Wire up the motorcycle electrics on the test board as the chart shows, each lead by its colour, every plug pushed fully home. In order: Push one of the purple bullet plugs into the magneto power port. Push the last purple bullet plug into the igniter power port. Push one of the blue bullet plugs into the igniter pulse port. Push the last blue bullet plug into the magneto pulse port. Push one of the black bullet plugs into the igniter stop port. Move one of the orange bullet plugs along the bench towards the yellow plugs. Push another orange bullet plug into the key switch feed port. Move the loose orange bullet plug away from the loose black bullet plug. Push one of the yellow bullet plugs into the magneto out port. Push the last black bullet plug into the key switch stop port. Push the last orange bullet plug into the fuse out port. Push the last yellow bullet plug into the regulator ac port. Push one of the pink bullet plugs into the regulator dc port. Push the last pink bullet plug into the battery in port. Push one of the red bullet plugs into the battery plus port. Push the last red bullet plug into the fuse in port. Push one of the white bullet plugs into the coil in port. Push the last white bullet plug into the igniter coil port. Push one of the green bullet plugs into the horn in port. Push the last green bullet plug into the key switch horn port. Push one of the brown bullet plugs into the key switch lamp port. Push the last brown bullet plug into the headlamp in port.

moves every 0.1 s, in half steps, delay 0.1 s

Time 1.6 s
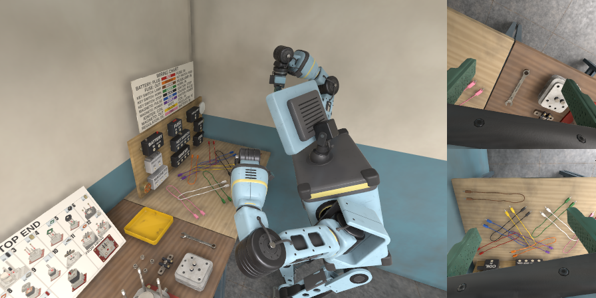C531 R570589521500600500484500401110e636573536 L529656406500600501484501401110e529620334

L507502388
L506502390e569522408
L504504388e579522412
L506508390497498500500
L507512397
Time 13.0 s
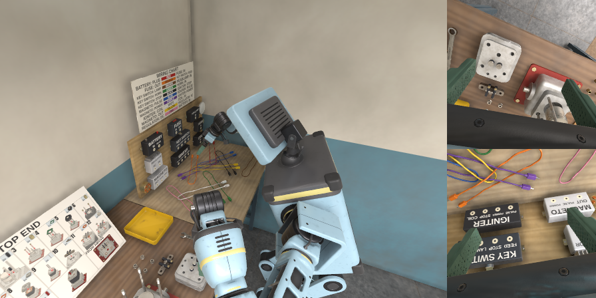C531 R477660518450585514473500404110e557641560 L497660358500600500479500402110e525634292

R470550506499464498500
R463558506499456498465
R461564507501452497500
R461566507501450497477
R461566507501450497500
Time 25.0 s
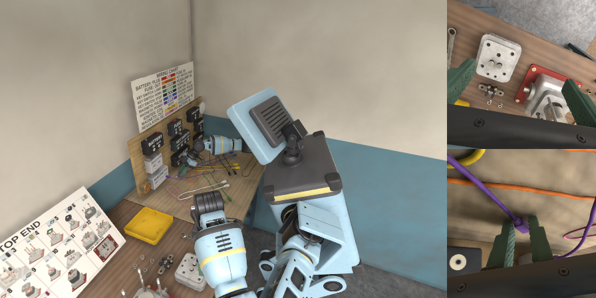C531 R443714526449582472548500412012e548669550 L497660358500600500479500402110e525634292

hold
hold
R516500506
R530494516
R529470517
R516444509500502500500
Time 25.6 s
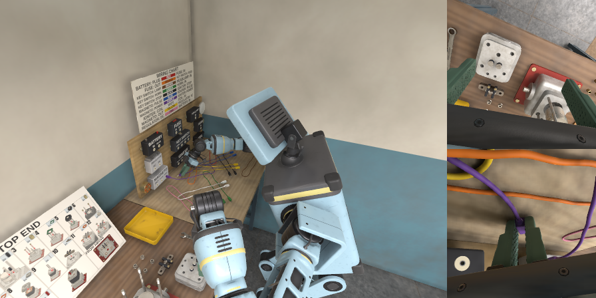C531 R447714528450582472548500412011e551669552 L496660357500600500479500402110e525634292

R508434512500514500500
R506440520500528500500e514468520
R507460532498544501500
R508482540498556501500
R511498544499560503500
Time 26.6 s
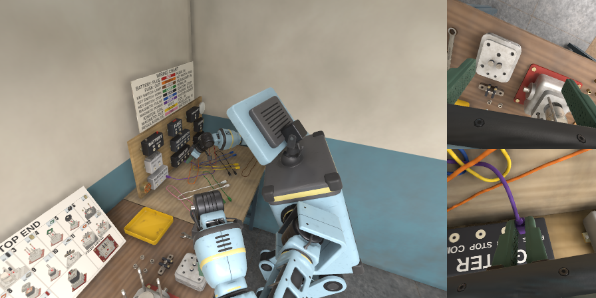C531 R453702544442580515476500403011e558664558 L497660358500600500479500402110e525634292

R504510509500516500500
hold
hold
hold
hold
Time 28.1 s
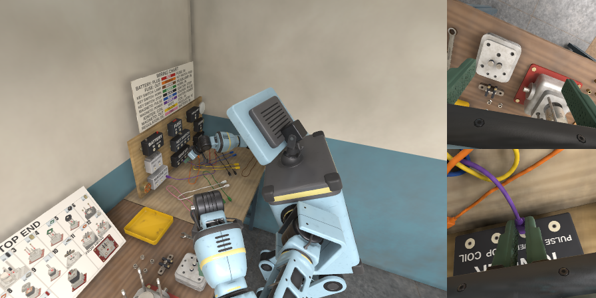C531 R448705551441577524463500407011e556667556 L497660358500600500479500402110e525634292

hold
R491500504501500502500
R483500507
R480500509e488494494
R478500510501500504500e489494495
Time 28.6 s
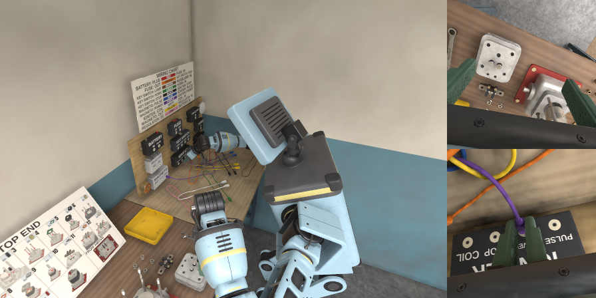C531 R447705551441577524463500407011e555667555 L497660357500600500479500402110e525634292

R481500508
hold
hold
R486502507504500509500
R489502505506500513500
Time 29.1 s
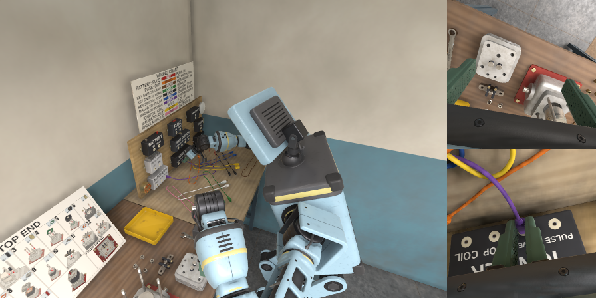C531 R447705551441578523463500407011e554666555 L497660357500600500479500402110e525634292

R487500506501500502500
R485498506496500491500
R483500507499500498500
R483502507504500512500
R481502508
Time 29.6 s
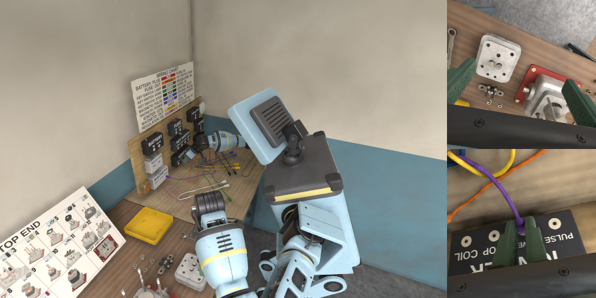C531 R447705552442578523463500407011e553666554 L497660357500600500479500402110e525634292

hold
R480500509501500504500
hold
hold
R487500506502500503500
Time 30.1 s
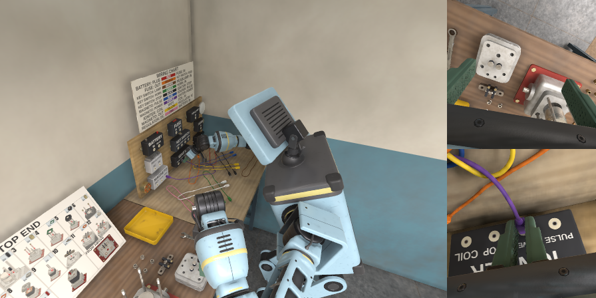C531 R447705552442578523463500407011e554666555 L497660357500600500479500402110e525634292

R495500503
R500500500501500502500
R505500497
R505500497
R505500497499500498515
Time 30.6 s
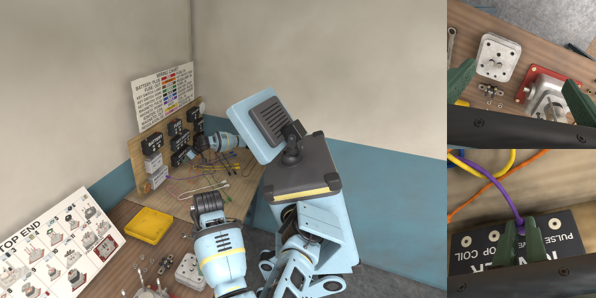C531 R447705551441577524463500407011e554666555 L496660358500600500479500402110e525634292

R505500497499500498500
hold
hold
R501498502
R506486498498500494500
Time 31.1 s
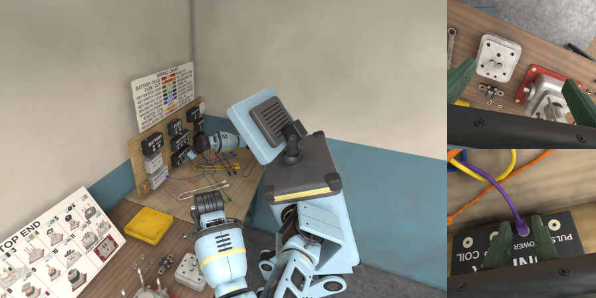C531 R447705551441577524463500407026e555666555 L497660358500600500479500402110e525634292

R511476495494500487500
R513474494493498483500
R512478496494498480500
R509482496492500478500
R509486496492500481503
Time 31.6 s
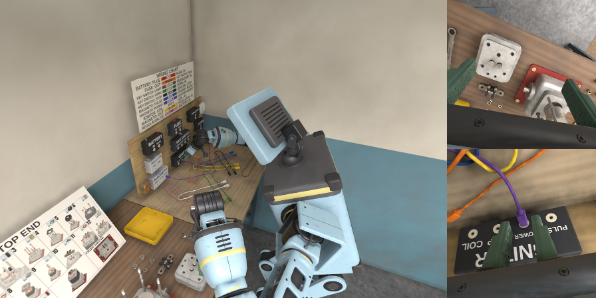C531 R450699550452586519463500407026e552662555 L497660358500600500479500402110e525634292

R508490497494500485500
R504492499496502488500
R502496499497500492500
hold
hold
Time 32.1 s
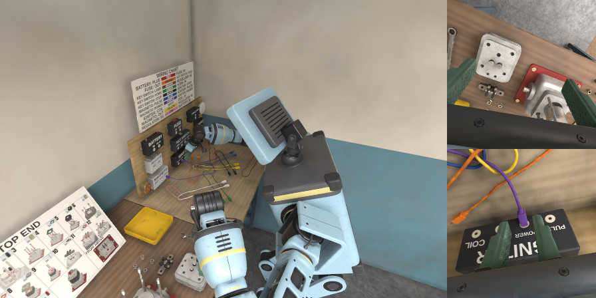C531 R452697549463592515463500407029e548660553 L497660358500600500479500402110e525634292

hold
R515498511500514500500
R532496522501528502500e522492519
R550492534501542502500
R563490542500552500500
R568490546500556500500
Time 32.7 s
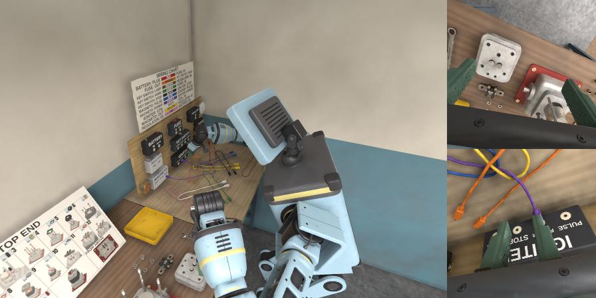C531 R458696554466591522446500416029e552658556 L497660358500600500479500402110e525634292

R571492546501558502500
R571492546501560502500
R571490546500560500500
R572490545502558499500
R572492545502558499500
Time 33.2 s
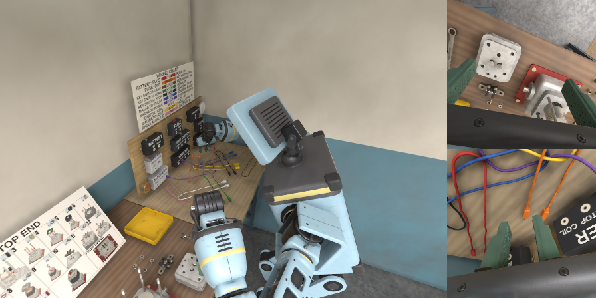C531 R477694566481591538410499457029e562658561 L497660358500600500479500402110e525634292

R572492545502560499500
R574494544502560499500e531488513
R574502544502558499500
R573510542502558499500
R572522540502560499500
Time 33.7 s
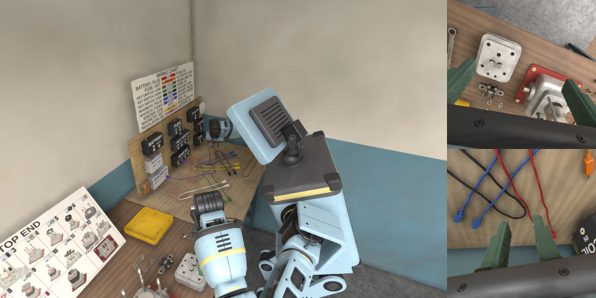C531 R498692578505590543401500511029e571656565 L497660358500600500479500402110e525634292

R570530542502560499500
R569534540502556499500
R561534536502550499500
R546526529500538500500
R531518517500526500500
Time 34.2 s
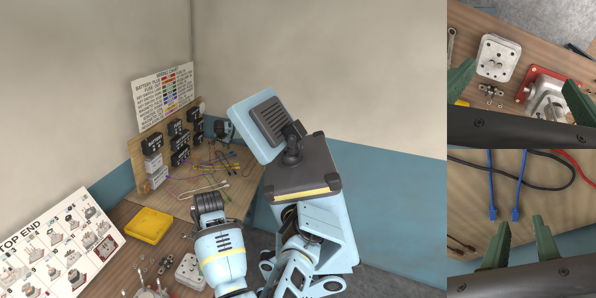C531 R517700589527589536420500560029e579657567 L497660358500600500479500402110e525634292

R516508509
R504502502500504500500
hold
R499500498
R500504500502500499497
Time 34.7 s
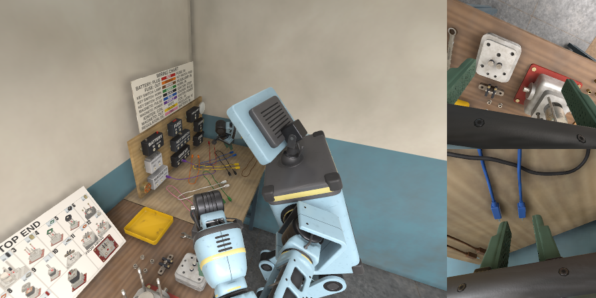C531 R521702591532589532428500570029e581657567 L497660358500600500479500402110e525634292

R508516509505500494500
R517532517510500490500
R522544521512500489500
R522546521512500489500
R515538514507498493500
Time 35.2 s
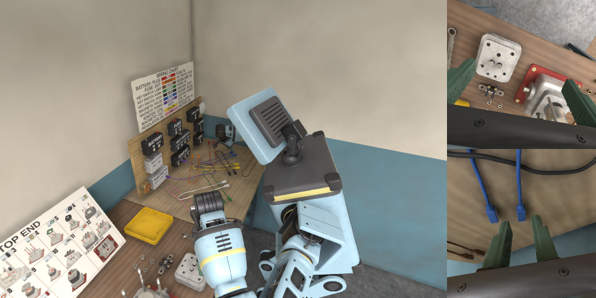C531 R524708594537585538428500570026e581659567 L497660358500600500479500402110e525634292

R507528507
R502516503
R501508502e498494501
R501508502500500500474
hold
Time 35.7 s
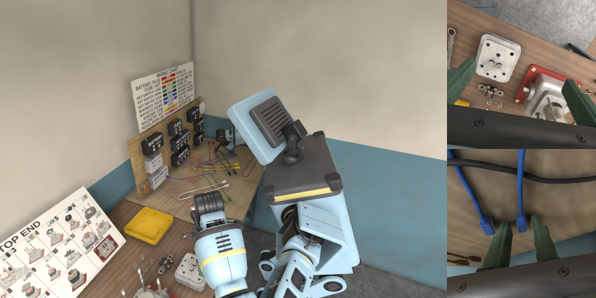C531 R526714596539582541428500569026e581660566 L497660357500600500479500402110e525634292

hold
hold
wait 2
R499486503
R499460503500498500500
R494432499500488500500
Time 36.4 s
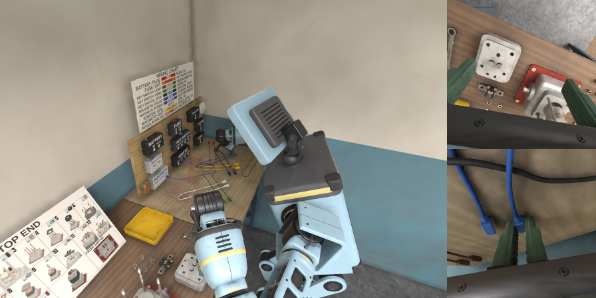C531 R526713596540582541428500569011e581660567 L497660357500600500479500402110e525634292

R489414491500478500500
R480404485500466500500
R473404482502454499500e512464506
R468406478502448499500e509460506
R462412473500446500500e505468504
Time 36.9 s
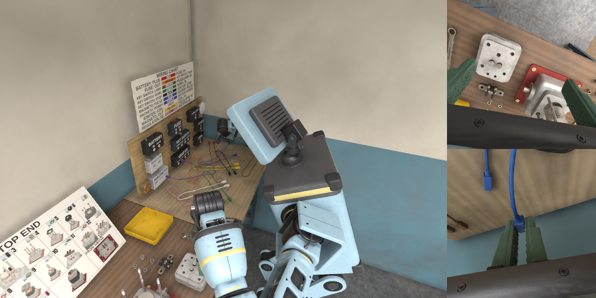C531 R522690594528582550413500549011e584652568 L497660358500600500479500402110e525634292

R451432464500444500500e493482500
R441452456502442499500e484490499
R429478447502442499500e479498498
R419498439501442502500
R415508437501442502500
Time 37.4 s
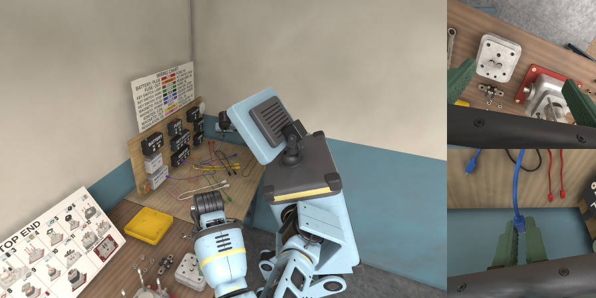C531 R507674583498581558400500497011e581647568 L497660358500600500479500402110e525634292

R415514433501442502500
R413518431501442502500
R415518433501442502500
R417524433501446502500
R420534434501450502500e464510486
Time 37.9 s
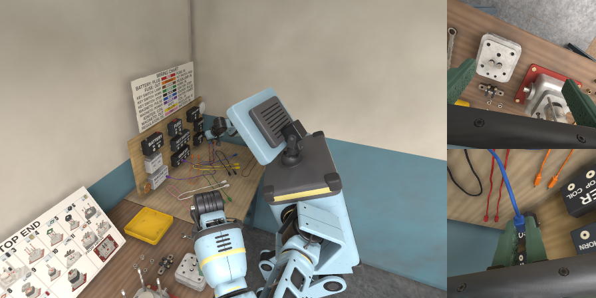C531 R484677565467581549417500445011e571651566 L497660358500600500479500402110e525634292

R422546437501456502500
R426552439501462502500
R430562441498466501500
R434564446498470501500
R440562452501474502500
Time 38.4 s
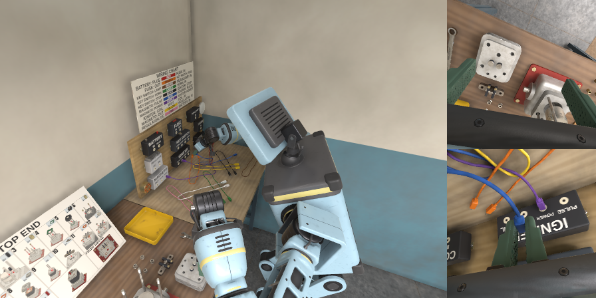C531 R463690548450580533445500417011e560657561 L497660358500600500479500402110e525634292

R445556455501476502500
R459544465499482503500
R474530477499488503500
R488514489
R496504498
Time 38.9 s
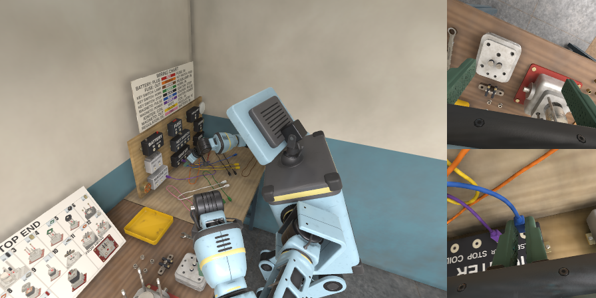C531 R450704537443579523462500407011e552663555 L496660358500600500479500402110e525634292

hold
hold
hold
hold
R496498508
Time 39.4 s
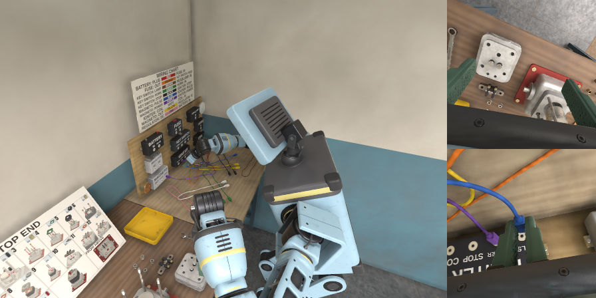C531 R449704537443579523463500407011e552664554 L497660358500600500479500402110e525634292

R491496516501500502500
R487498516
R485504513501500502500
R483506507
R483506507
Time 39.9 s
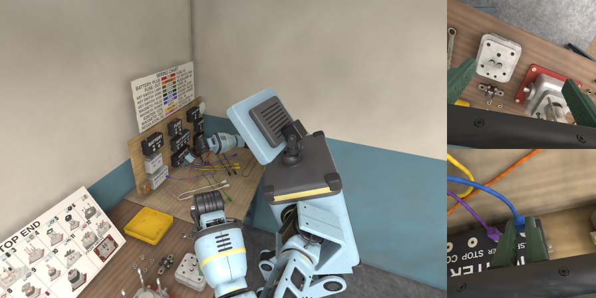C531 R446704540442578523463500407011e551664554 L497660358500600500479500402110e525634292

R486502507
R486498505
Re494492499
hold
R497498502
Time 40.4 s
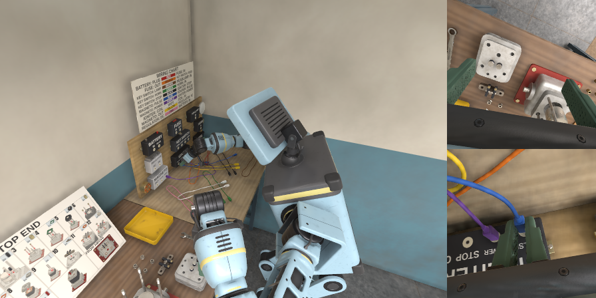C531 R443705541443579523463500407011e548663552 L497660358500600500479500402110e525634292

hold
hold
hold
hold
hold
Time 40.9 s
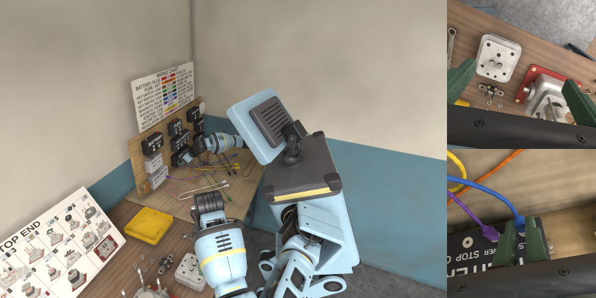C531 R443705541443579523463500407011e548663552 L497660358500600500479500402110e525634292

hold
hold
hold
R489498505
R481498508501500504500
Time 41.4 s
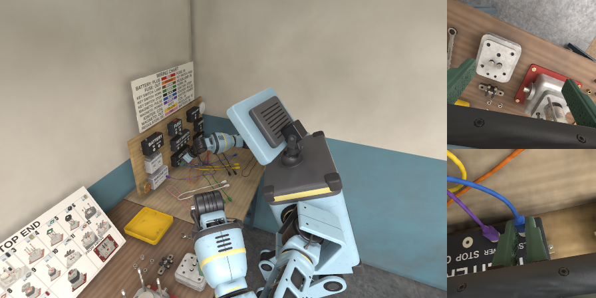C531 R443705541443579523463500407011e548663552 L497660358500600500479500402110e525634292

R478498508
R477498509
R481498508
hold
R483498507502500506500
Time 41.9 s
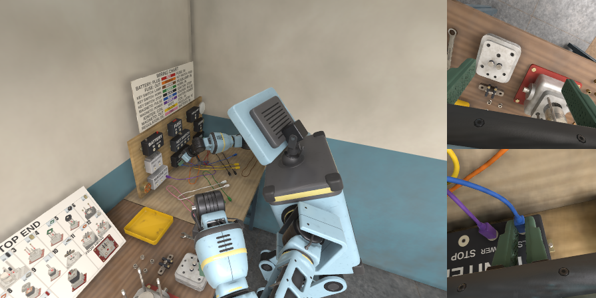C531 R441705542443579523463500407011e546663551 L497660357500600500479500402110e525634292

hold
hold
hold
hold
hold
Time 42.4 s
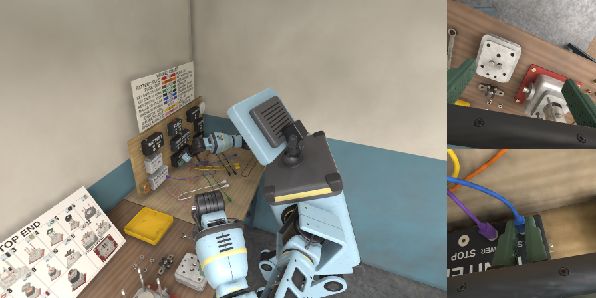C531 R441705542443579523463500407011e546663551 L497660357500600500479500402110e525634292

hold
R483498507
hold
hold
R489498505
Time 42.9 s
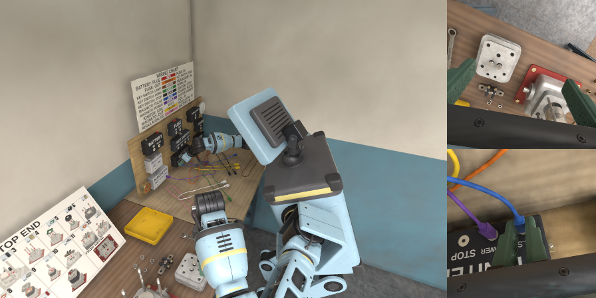C531 R441705542443579523463500407011e546663551 L497660357500600500479500402110e525634292

R495498503501500504500
R500498500
R505498497500500500500
R505498497500500500500
R505498497500500500515
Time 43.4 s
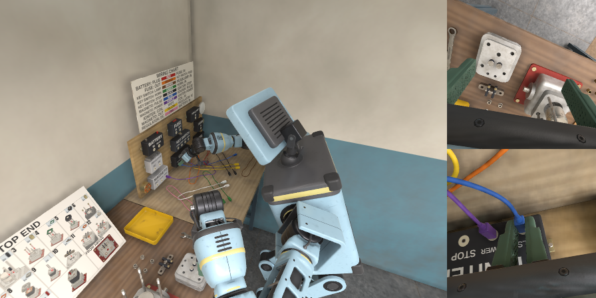C531 R441705542443579523463500407011e547663552 L496660358500600500479500402110e525634292

hold
hold
hold
R500498500499500498500
R506488498497500492500
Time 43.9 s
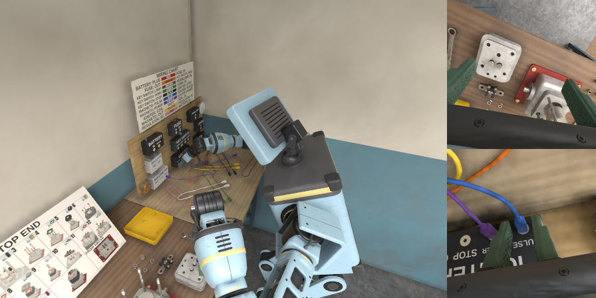C531 R442705542443579523463500407026e548663552 L497660358500600500479500402110e525634292

R512476496496500488500
R515474494494500485500
R514478493492500481500
R514482493491500480500
R514486495494500480503
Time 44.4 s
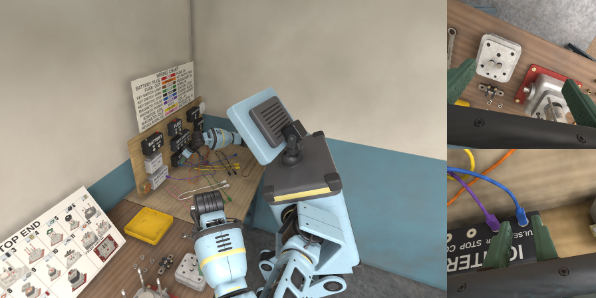C531 R445699540454587518463500407026e545660551 L497660358500600500479500402110e525634292

R512490496495500482500
R509492496494500487500
hold
hold
R500500500502500499500
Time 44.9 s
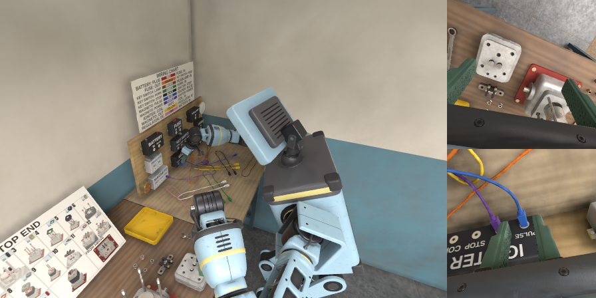C531 R448697540464592514463499407029e542657549 L497660358500600500479500402110e525634292

hold
hold
hold
hold
hold
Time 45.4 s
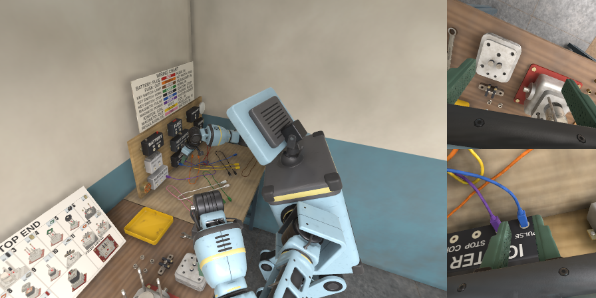C531 R448697539464592514463500407029e542657549 L497660358500600500479500402110e525634292

hold
hold
hold
hold
hold
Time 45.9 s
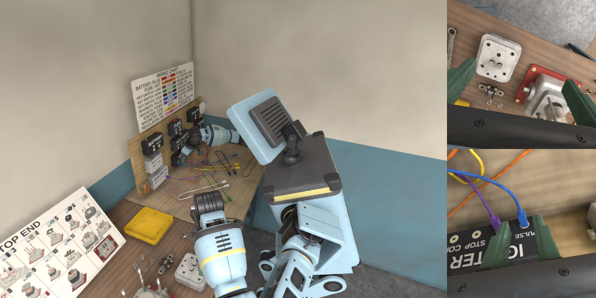C531 R448697539464592514463500407029e542657549 L497660358500600500479500402110e525634292

hold
hold
hold
hold
hold
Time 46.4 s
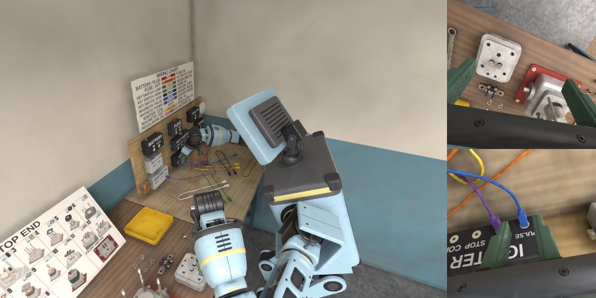C531 R448697539464592514463500407029e542657549 L497660358500600500479500402110e525634292

hold
hold
hold
hold
hold
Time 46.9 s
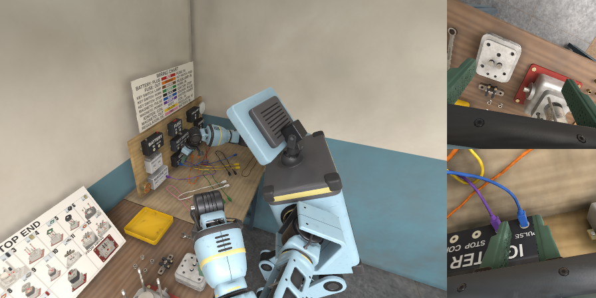C531 R448697539464592514463500407029e542657549 L497660358500600500479500402110e525634292

hold
hold
hold
hold
hold
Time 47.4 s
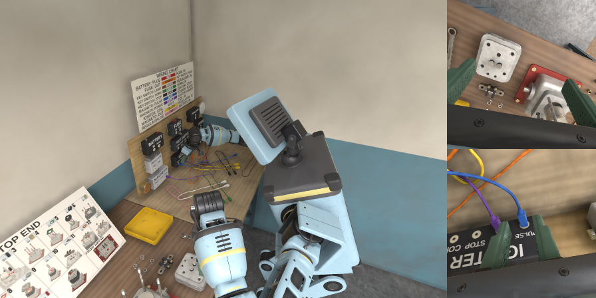C531 R448697539464592514463500407029e542657549 L497660358500600500479500402110e525634292

hold
hold
R515498511500512500500
R532496522501526502500
R550494534502540503500e537494528
R563494539502550503500
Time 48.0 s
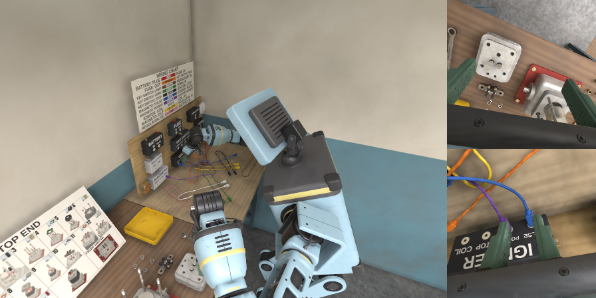C531 R451697542465592518454500411029e544657551 L496660358500600500479500402110e525634292

R569492544502554503500
R572494545502556503500
R572492545505558504500
R574492544504558502500
R574492544504556502500
